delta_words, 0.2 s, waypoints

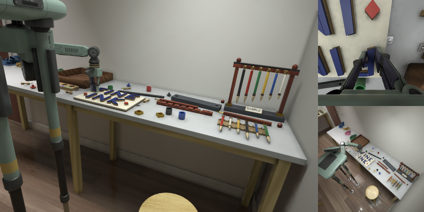R -403 407 1291, 0 100 0, -93 0 37, 23. Base. Camera 1243, 3 36 93, 100 -8 0

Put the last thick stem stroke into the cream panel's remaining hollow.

R up 10 tipaway 0 B500500500
